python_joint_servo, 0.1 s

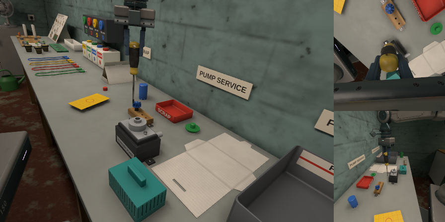R joints -8 15 8 79 -3 86 -60, 529 116 284, -1 -1 -100, 97 -25 0, 31. Torso joints 407. Base. Camera 403 -480 400, 35 82 -46, 93 -35 10
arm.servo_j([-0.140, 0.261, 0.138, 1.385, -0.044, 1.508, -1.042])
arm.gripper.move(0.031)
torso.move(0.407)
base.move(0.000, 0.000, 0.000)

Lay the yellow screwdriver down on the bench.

arm.servo_j([-0.257, 0.297, 0.127, 1.369, -0.035, 1.480, -0.589])
arm.gripper.move(0.022)
